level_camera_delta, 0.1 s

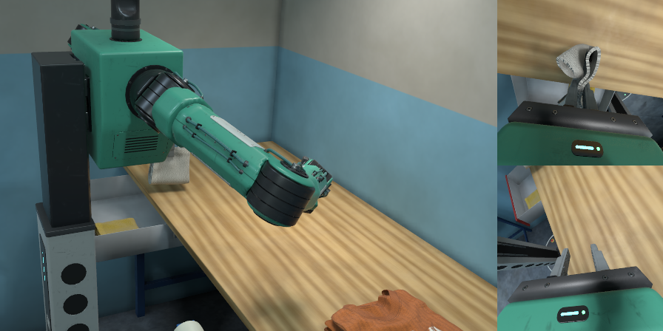R 128 689 1376, -30 77 56, 95 22 20, 42. L -240 743 1936, 0 100 0, 45 0 -89, 10. Base. Camera 1696, 2 37 93, 100 -6 0

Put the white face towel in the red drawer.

R500500500 L466501511501500500495 B500500500
